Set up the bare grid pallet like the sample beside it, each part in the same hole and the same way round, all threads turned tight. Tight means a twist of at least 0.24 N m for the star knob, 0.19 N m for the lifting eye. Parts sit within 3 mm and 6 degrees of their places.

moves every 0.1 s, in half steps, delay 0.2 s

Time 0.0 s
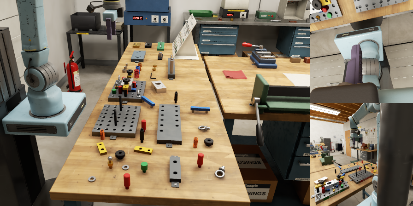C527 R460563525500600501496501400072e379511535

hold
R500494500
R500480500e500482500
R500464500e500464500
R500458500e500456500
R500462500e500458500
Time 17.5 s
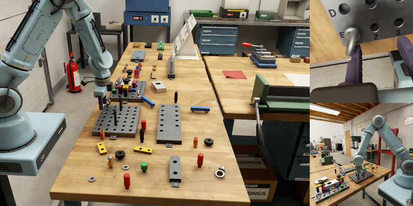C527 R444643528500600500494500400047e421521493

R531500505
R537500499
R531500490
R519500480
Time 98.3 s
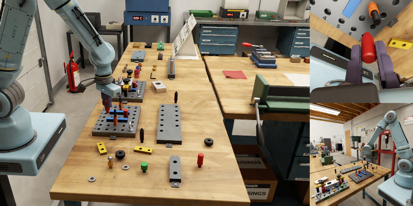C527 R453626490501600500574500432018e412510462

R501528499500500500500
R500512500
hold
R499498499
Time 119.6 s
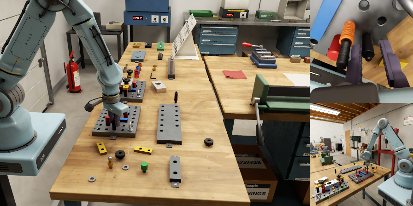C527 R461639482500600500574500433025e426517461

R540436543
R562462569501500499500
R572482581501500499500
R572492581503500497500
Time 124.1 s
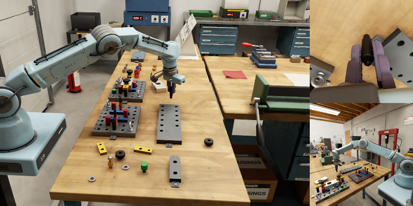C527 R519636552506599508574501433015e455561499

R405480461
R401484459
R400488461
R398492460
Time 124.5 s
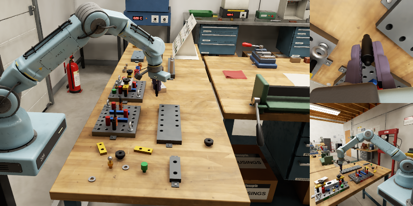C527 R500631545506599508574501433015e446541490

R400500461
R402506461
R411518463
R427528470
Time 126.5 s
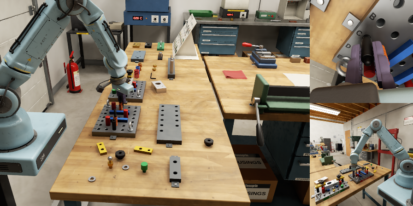C527 R463641530506600508574501432015e430525487

R500508500
R500506500
hold
hold
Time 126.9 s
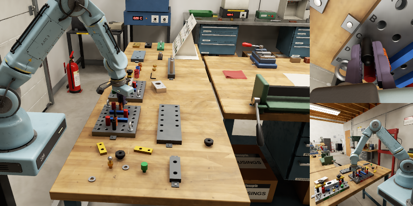C527 R463643530506600508574501432015e431526488

R500500500
hold
hold
hold
R500500500500500500512
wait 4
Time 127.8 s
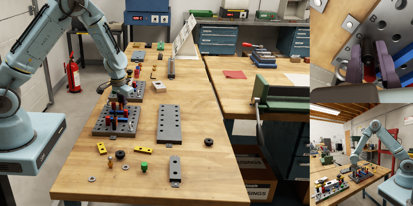C527 R463643530506600508574501432025e431526488

R499498501
R499494501
R499476501
R500454500
R500428497500502500500
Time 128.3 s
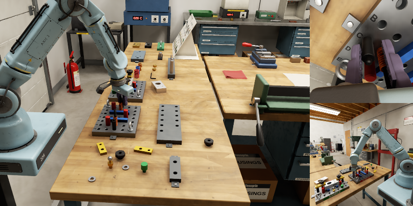C527 R463642530506600508574501432027e431525488

R501410490499504501500
R501424455499508501500
R501456416497512503500
R504480394497514503500
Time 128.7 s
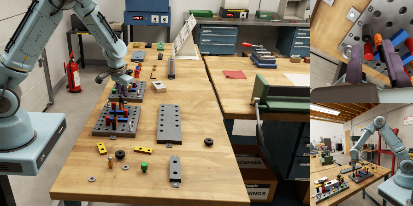C527 R463628529506600507573500431027e424519481

R503492391497512503500
R503500391499508501500
R503502388499508501500
R503506388499508501500
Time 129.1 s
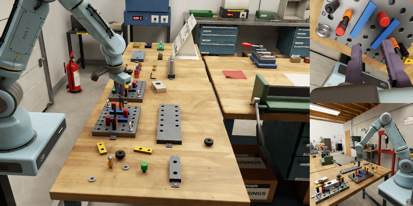C527 R463621509505600505566500425027e417512470

R502510392497508503500
R503512391497506503500
R503512391499506501500
R503514391499508501500
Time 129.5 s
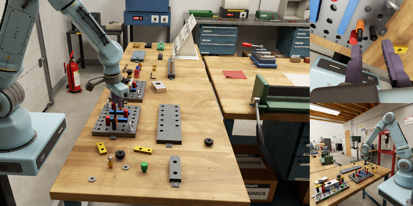C527 R464623485504600504562501421027e414510460

R502518392499508501500
R504522394499508501500
R504524394497508503500
R502528395497510503500
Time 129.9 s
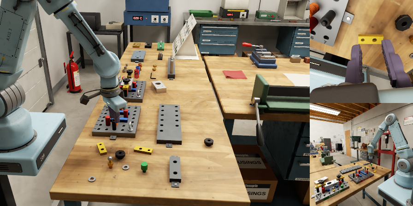C527 R465626462503600503557501418027e414511450

R502534401499510501500
R503540418499510501500
R502542445497512503500
R501528473
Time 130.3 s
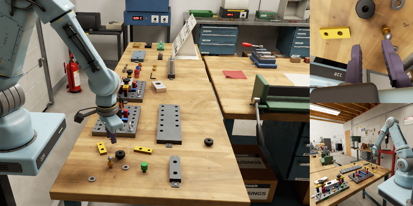C527 R465633437501600502551501414027e419516437

hold
hold
hold
R500508503
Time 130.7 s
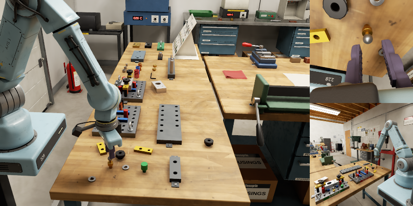C527 R466638431500600501547501412027e422518435

R499518501
R500534500
R500542500
R500540500
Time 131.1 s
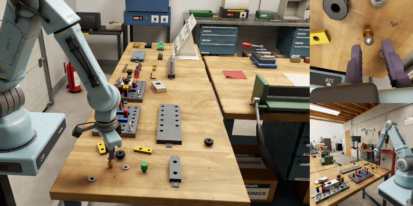C527 R465640432500600501547501412027e424519435

R500530500
R500516500
hold
R500500500
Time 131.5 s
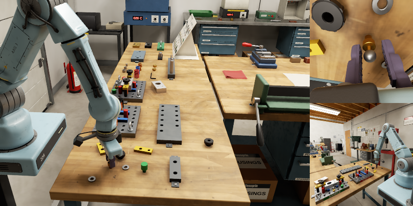C527 R465648432500600501547501412027e431524434

hold
R500500500500502500486
hold
hold
hold
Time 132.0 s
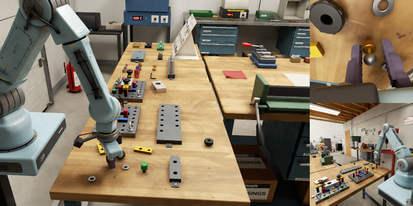C527 R465649432500600501546501411027e431524434

R501496501
R499476507
R495454520500500500495
R487442549
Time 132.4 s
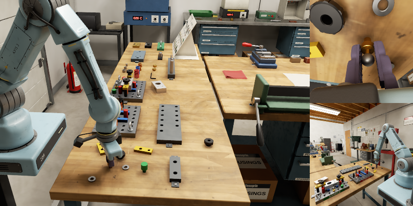C527 R466648432500600501546501411017e430524434

R481442576
R478450594
R476460598
R475470603
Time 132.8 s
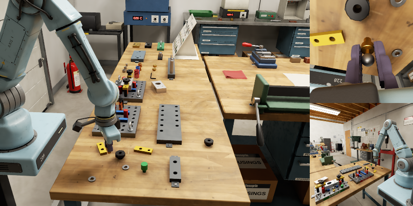C527 R463637442501600501546500411017e421516441

R474476604
R475482606500500500500
R474488604
R474496604
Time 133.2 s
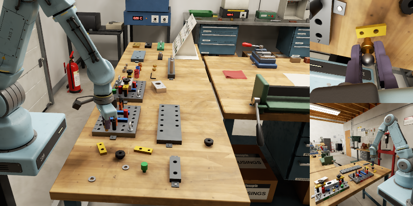C527 R458630463500600501546500411017e414511454

R474500607
R474508607
R475520600
R479538587
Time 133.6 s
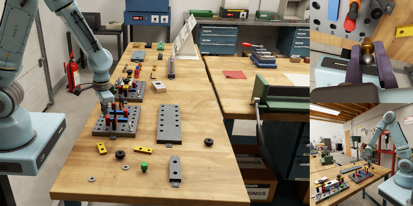C527 R452629486500600500546500411017e412510465

R484550570
R491550541
R496538513
R499522501
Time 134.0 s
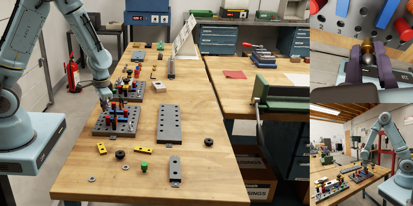C527 R447636505500600500546500411017e417514478

hold
hold
hold
hold
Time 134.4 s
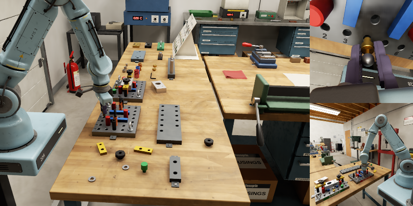C527 R447641507500600500546500411017e421517482

hold
R499502499503502500500
R497506497507502501500
R497510497504500501500
R500512500
R499512501
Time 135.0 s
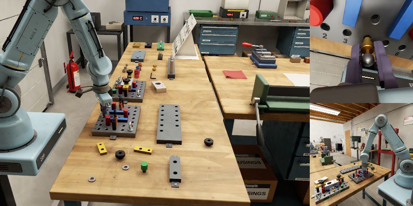C527 R446642507500600503545503411017e422517481

R500512500
R500512500
R500510500
R501510499
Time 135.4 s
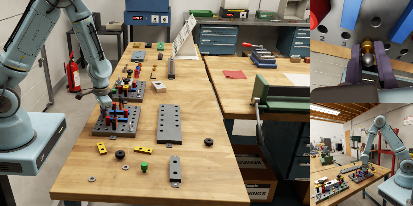C527 R446645507500600503546503411017e424519482

R501510499
R500506500
hold
hold
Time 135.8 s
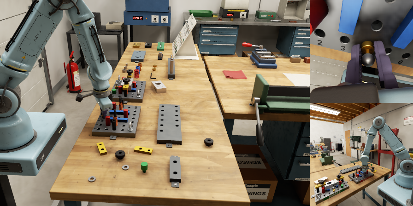C527 R446647507500600503546503411017e425520483

R500500500
hold
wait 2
R500500500500500500510
R500500500500500500506
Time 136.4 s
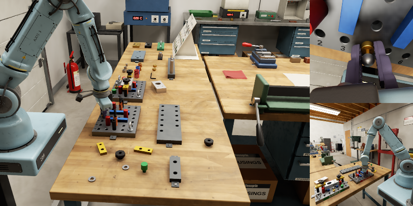C527 R446647507500600503546503411017e425520483

hold
hold
hold
R500498500
R500488500
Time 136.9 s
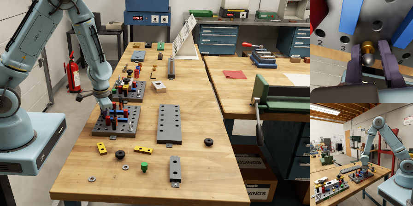C527 R446647507500600503546503411023e425520483

R500468500
R500444500500502500500
R500420500
R508412486500502500500
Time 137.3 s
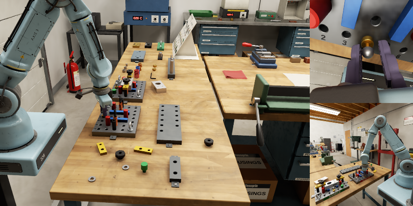C527 R446640507500600503545503411023e420516479

R527428457500504500500
R544454429499506501500
R554474413499506501500
R555488409499506499500
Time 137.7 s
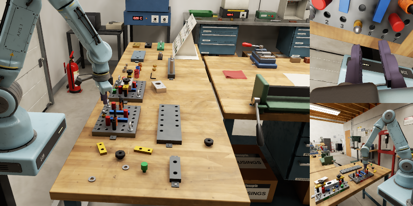C527 R450626501500600503543503410023e411510471

R555496406
R556502408500504500500
R555506409499504501500
R554510410497504500500
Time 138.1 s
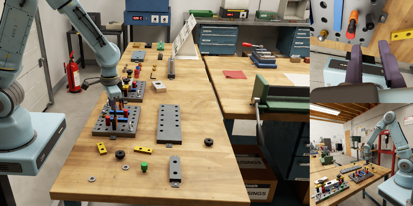C527 R462623481500600502540502408023e412510462

R552512412499504499500
R552514409500504500500
R555516409500504500500
R554520410499504499500
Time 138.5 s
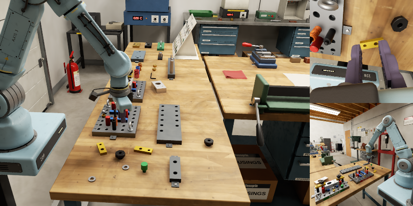C527 R475626459500600502537502407023e421514451

R551524413499504499500
R552530415499504499500
R551538416499504499500
R544544426499506501500
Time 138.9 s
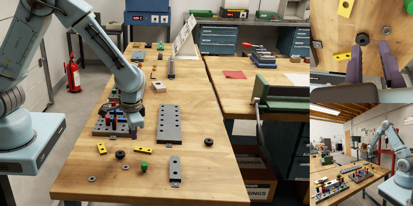C527 R485630443500600502534501406023e427519444

R531548447499506501500
R519542468499504499500
R508522486
hold
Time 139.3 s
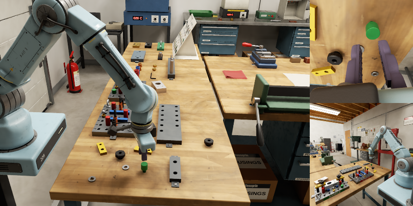C527 R494640428500600501531501405023e438530435

hold
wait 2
R502510504500500500508
R502518507
R502524504
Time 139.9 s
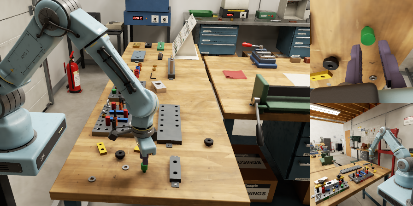C527 R494641428500600501530500405023e439530435

R500524500
R499520499
R500516500
hold
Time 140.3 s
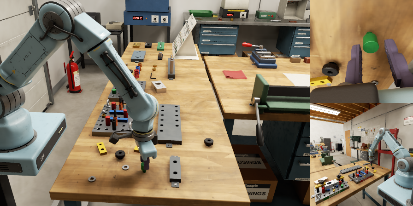C527 R494646428500600501530500405031e442533434

hold
hold
R500500500500500500486
hold
hold
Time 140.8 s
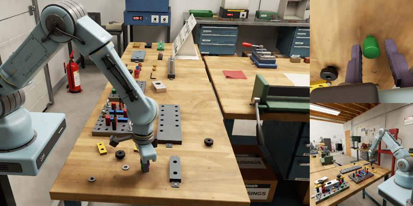C527 R494648428500600501530500405031e442534434

hold
R500496500
R495476506
R488452516500500500495
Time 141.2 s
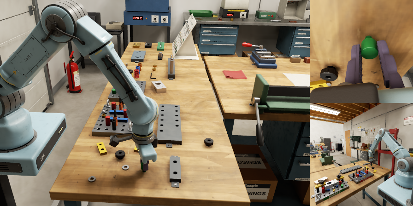C527 R494648428500600501530500405021e442534434

R469440539
R451440564
R440450578
R436460583
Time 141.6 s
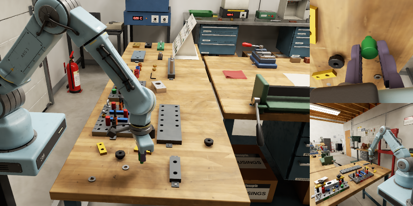C527 R491639433501600501530500405021e436527438

R436470583
R435476587
R434482589
R434488589
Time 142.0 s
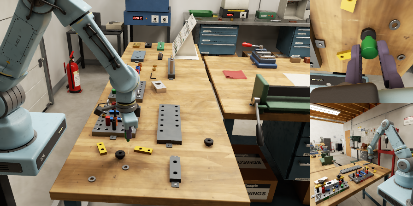C527 R478630450501600500530500405021e425517448

R434494589
R432500590
R432508590
R434518586
